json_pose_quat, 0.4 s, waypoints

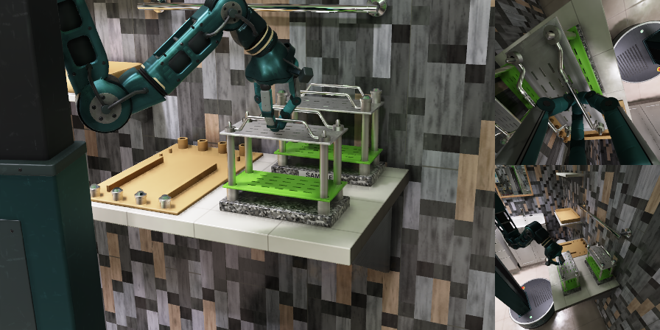R 286 -346 191, 21 -3 -98, -33 94 -10, 0, tips 0 -6 153, 6 4 153, -6 3 153. Base. Camera -945 -521 525, 93 18 -32, 18 -98 -3
{"arm": {"position": [0.286, -0.346, 0.191], "rotation": [0.099, -0.172, 0.980, -0.035], "gripper": 0.000, "thumb": [0.000, -0.006, 0.153], "index": [0.006, 0.004, 0.153], "middle": [-0.006, 0.003, 0.153]}, "base": [0.000, 0.000, 0.000]}

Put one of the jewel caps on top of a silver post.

{"arm": {"rotation": [0.099, -0.173, 0.979, -0.035], "gripper": 0.014, "thumb": [0.000, -0.019, 0.152], "index": [0.016, 0.010, 0.152], "middle": [-0.016, 0.009, 0.152]}}
